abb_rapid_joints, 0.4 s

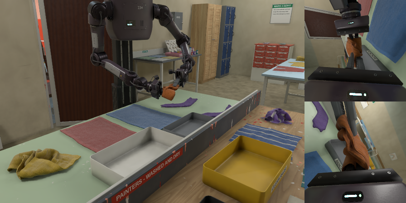R joints -13 1 -26 85 -7 4 109, 482 58 173, 81 55 -23, 42 -26 87, 4. L joints -10 48 -28 102 -22 11 115, 435 114 205, 51 -77 -38, -21 31 -93, 7. Torso joints 945. Base. Camera 1564 -671 562, -83 46 -31, 49 87 0
T_ROB_R: MoveAbsJ [-13.4,0.8,-25.9,84.5,-7.4,4.0,109.1], vmax, fine, tool0;
T_ROB_R: g_MoveTo 4.0;
T_ROB_L: MoveAbsJ [-9.8,48.0,-28.0,102.1,-22.5,11.4,115.2], vmax, fine, tool0;
T_ROB_L: g_MoveTo 6.7;
Set_torso [945.1];
Set_base [0.0,0.0,0.0];

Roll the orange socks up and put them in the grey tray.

T_ROB_R: MoveAbsJ [-14.7,-2.2,-22.0,84.1,-11.3,4.3,122.3], vmax, fine, tool0;
T_ROB_R: g_MoveTo 1.3;
T_ROB_L: MoveAbsJ [-8.2,46.8,-28.7,101.0,-23.1,11.0,115.0], vmax, fine, tool0;
T_ROB_L: g_MoveTo 5.6;
